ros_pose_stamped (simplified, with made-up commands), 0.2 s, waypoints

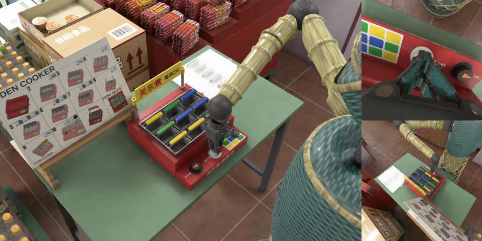R 515 -118 70, 0 0 -100, 7 100 0, 0. Base. Camera 79 664 1233, 41 -52 -75, -79 -61 0
pose: {position: {x: 0.5152, y: -0.1181, z: 0.0703}, orientation: {x: 0.037, y: 0.999, z: -0.002, w: 0.001}}
gripper: {position: 0.0000}
base: {forward: 0.0000, left: 0.0000, turn_left: 0.000}

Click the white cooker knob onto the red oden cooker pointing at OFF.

pose: {position: {x: 0.5140, y: -0.1184, z: 0.0720}, orientation: {x: 0.037, y: 0.999, z: 0.001, w: -0.001}}
